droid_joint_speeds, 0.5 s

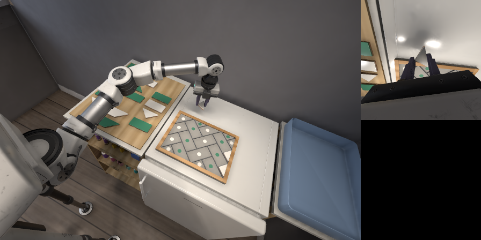R joints -17 105 87 60 78 101 99, 856 -152 929, -1 0 -100, 59 -81 0, 30. Torso joints 504. Base. Camera 302 -382 1537, 52 31 -80, 65 -75 13

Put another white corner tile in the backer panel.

[0.61, -0.04, 0.07, -0.33, 0.06, -0.02, 0.19, 0.82, 0.000, 0.000, 0.000, 0.000]
